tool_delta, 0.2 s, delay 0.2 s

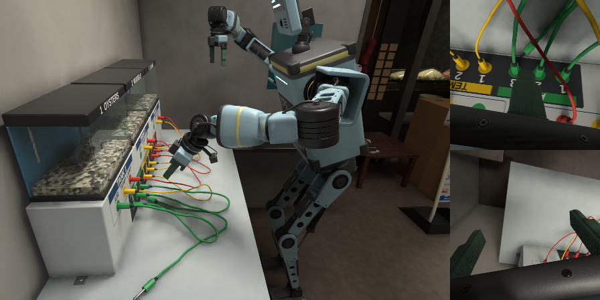R -32 168 1377, 1 100 0, 48 -1 -88, 110. L -170 438 743, -59 81 5, -9 0 -100, 0. Base. Camera 545, 1 42 91, 100 -3 0

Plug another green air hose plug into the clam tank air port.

R500500500 L503501506500499500501 B500500500
